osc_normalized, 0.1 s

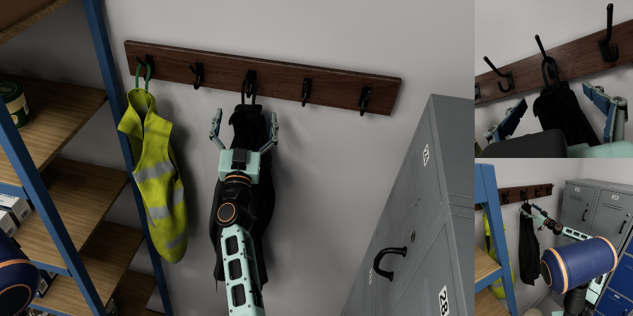R 559 333 1631, 56 76 33, 80 -59 0, 127. Camera 136 -359 2231, 36 64 -68, 87 -49 0

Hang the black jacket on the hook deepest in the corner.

[0.002, 0.003, 0.000, 0.000, 0.000, 0.000, -0.84]
